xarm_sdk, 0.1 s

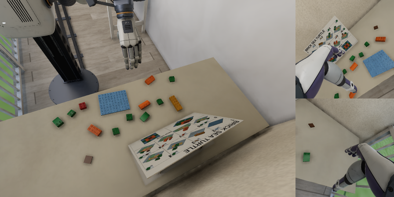R 517 -78 243, 0 0 -100, 100 0 0, 96, tips 15 -12 123, 21 106 124, 4 106 125, -13 107 122, -28 104 102. L 461 425 300, 0 0 -100, -100 0 0, 96, tips 15 12 123, 21 -106 124, 4 -106 125, -13 -107 122, -28 -104 102. Base. Camera 881 341 738, -42 23 -88, 29 95 11
right.set_servo_cartesian([517.1, -77.9, 242.8, -179.8, 0.0, 90.0])
right.set_gripper_position(850)
right.move_thumb(14.9, -12.0, 123.1)
right.move_index(21.1, 105.6, 124.2)
right.move_middle(3.9, 106.3, 125.3)
right.move_ring(-12.6, 106.7, 121.6)
right.move_little(-28.2, 104.3, 102.2)
left.set_servo_cartesian([461.3, 424.8, 299.9, 179.8, 0.0, -90.0])
left.set_gripper_position(850)
left.move_thumb(15.0, 12.0, 123.1)
left.move_index(21.1, -105.7, 124.2)
left.move_middle(4.0, -106.2, 125.3)
left.move_ring(-12.6, -106.9, 121.5)
left.move_little(-28.2, -104.4, 102.2)
base.move(0.0, 0.0, 0.0)

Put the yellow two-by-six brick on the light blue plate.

right.set_servo_cartesian([514.9, -78.4, 244.1, -180.0, 0.0, 90.0])
left.set_servo_cartesian([459.0, 424.2, 301.3, 180.0, 0.0, -90.0])
base.move(21.6, 3.0, -0.6)
